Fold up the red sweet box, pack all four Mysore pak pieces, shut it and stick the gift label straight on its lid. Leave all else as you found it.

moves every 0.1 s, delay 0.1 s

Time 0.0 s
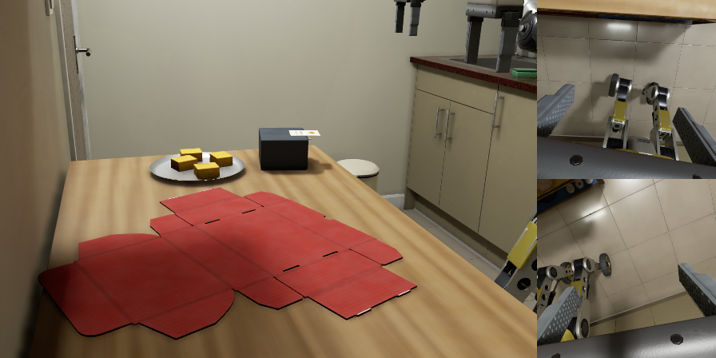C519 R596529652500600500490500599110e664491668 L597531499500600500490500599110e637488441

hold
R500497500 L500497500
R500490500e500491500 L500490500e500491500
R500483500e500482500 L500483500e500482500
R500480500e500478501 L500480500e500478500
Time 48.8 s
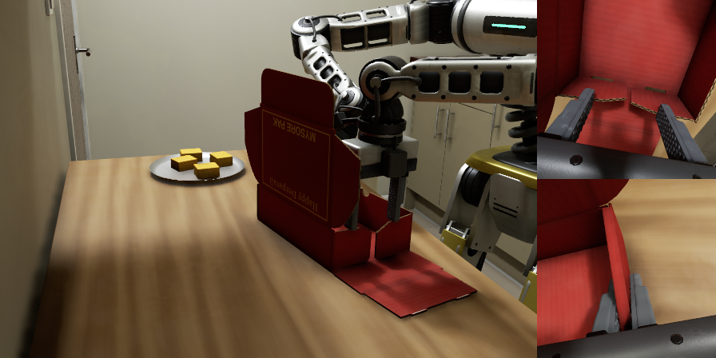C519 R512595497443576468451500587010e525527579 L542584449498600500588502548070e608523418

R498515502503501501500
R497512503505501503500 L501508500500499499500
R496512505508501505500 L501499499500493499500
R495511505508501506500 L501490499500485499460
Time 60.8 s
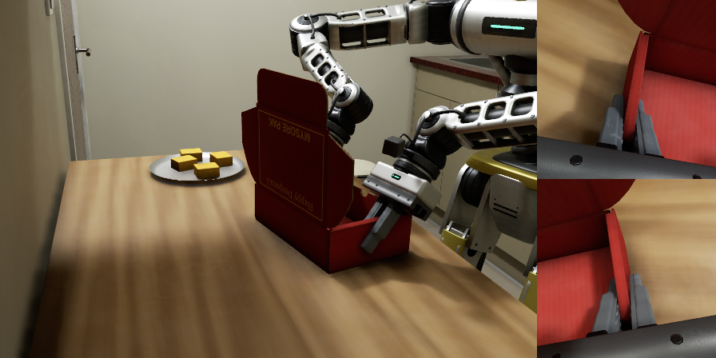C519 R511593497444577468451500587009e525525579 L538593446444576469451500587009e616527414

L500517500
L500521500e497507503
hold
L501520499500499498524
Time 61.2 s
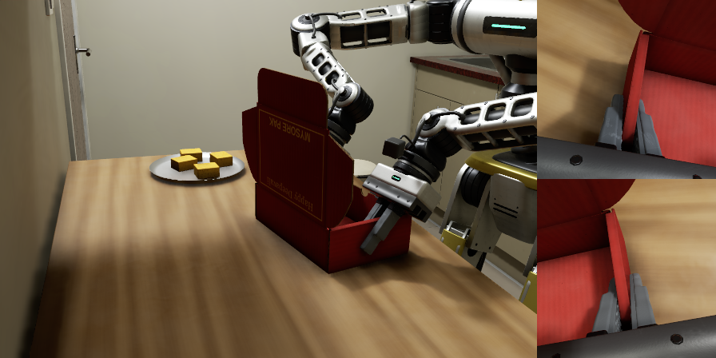C519 R511592497444577469451500587009e525525579 L538594446443576468452500588010e616528414

L502519498499499497500
L500514496496500497500
L501512493492500496500
L501511492490499496500
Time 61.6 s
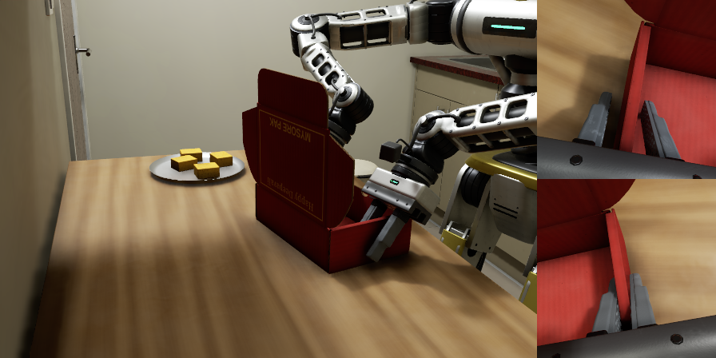C519 R511593497444577469451500587009e525525579 L539596446447577466452505587034e614528415

L500506495496499500500
L497500499503499504500
L496494501506500506500
L496491502506500506500
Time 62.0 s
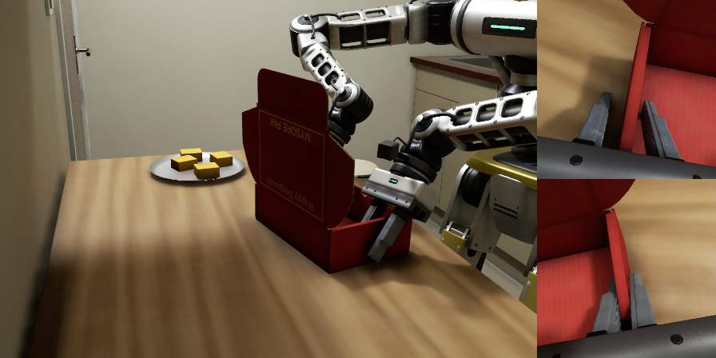C519 R511593497444577468451500587009e525525579 L539595446448578465451506587034e613528415

L498492502504500504500
hold
hold
hold
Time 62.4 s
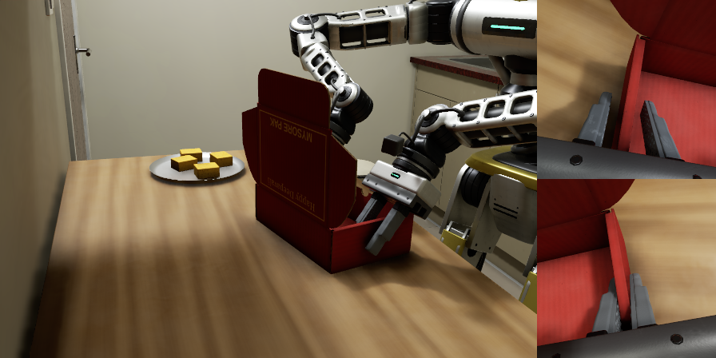C519 R511593497444577468450500587009e525525579 L538593446444577469451500587034e616527414

R500500500500500500525 L506491503499507498500
R501498501 L511482506499514495500e511480491
R509483505502500497500 L512477506498517494500e513475490
R517468511503501494500 L512478507498518493500
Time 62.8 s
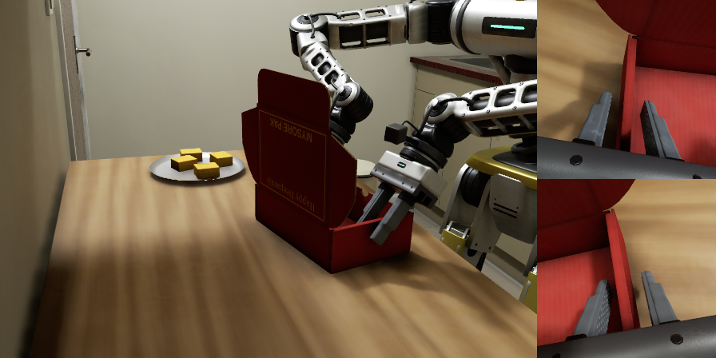C519 R512592497445577468450500587034e525525580 L541588448444579475463503593034e618523412

R515460517504501493500 L512478506498518493500
R506462525504501492532 L511476504498518493500
R488472535505501491500 L509472499498521492500
R473484544505502491500 L508468494497525490500
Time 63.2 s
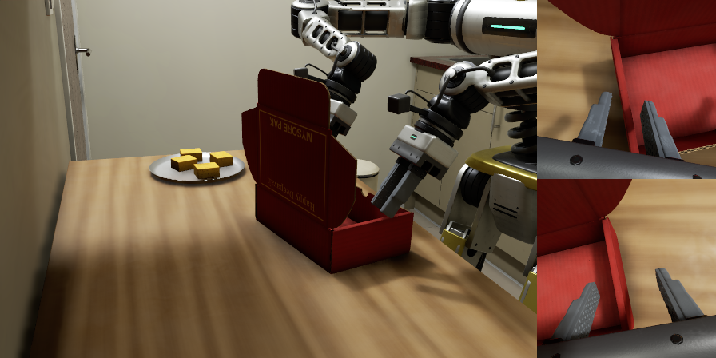C519 R516576505453584473451500587066e525516587 L546578450447584487490508599034e624514409

R466494550504502491500 L505463487497528489500
R468500553504501491500e518493544 L502460483497531488516e511486499
R469504555505501491500 L496461481497532488500e504480502
R469506554505501492500 L490467480497533488500
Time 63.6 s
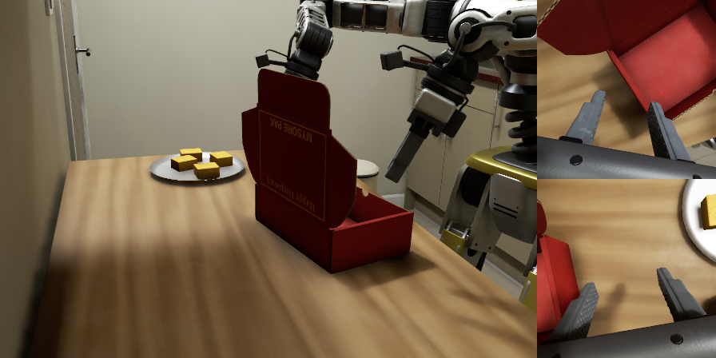C519 R502574527464591480453501588066e531512606 L548561444459591504532511594050e632505407

R470507555505501492500 L479472480496533489500
R471507554505502492500 L472478481497532488500
R473506549504502492500 L470484482497529489500
R476505543504501493500 L470487483497526491500
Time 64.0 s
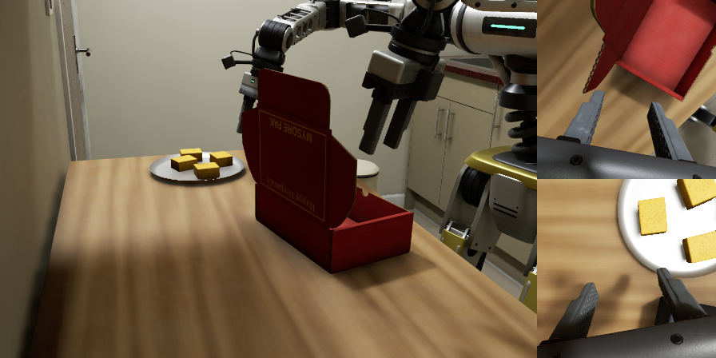C519 R489576549475596487455500590066e538513618 L538550435480597514572505569050e622499411

R477505542504500493500 L475490486497521494500
R474506547504501493500e502499501 L486495492498511497500
R476505544504501494500e499499499 L496499497499503499500
R487502525e498500498 L500500498
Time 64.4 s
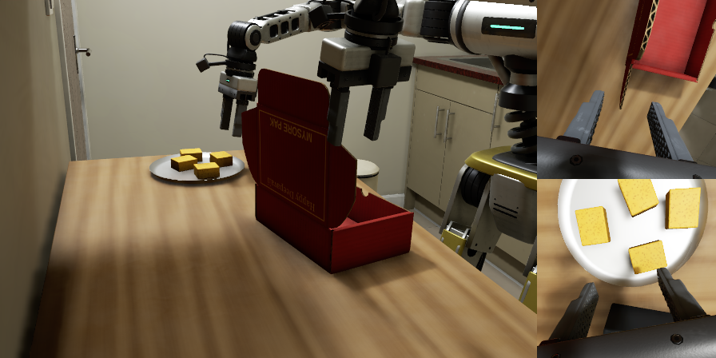C519 R478579569485599492457501590066e539514620 L530547431492598515587500549050e607499421

R497500507501500499500e499500499
R500500500e499500499
Re499500499
hold
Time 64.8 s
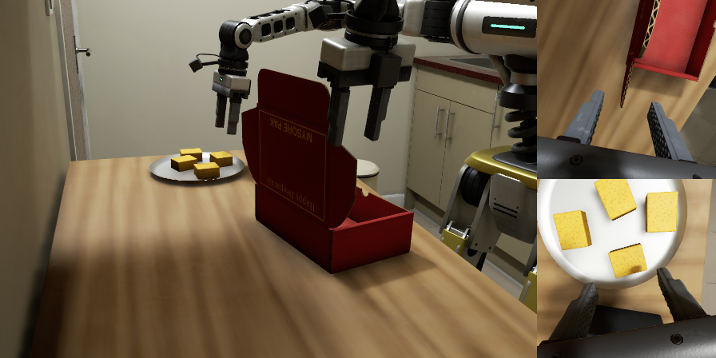C519 R476579572487599494457500590066e539513620 L530547431492599515587500549050e607499421

hold
R496519499500498500500
R492537499500496500500
R492541499500496500500
R495531498
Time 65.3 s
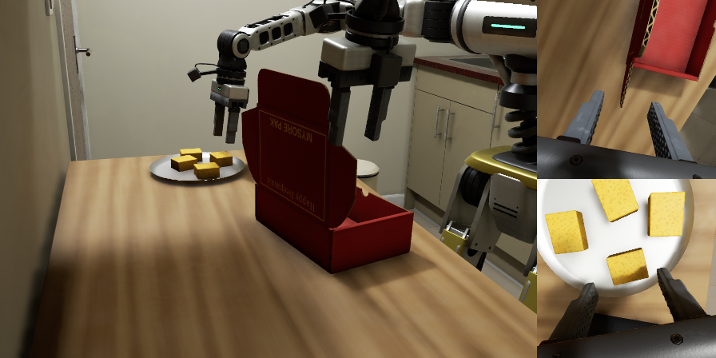C519 R475586572488599494454500589066e537516618 L530547431492599515587500550050e607499421

R497519499
R498510499500500500497
R499504500500501500496
R500501499
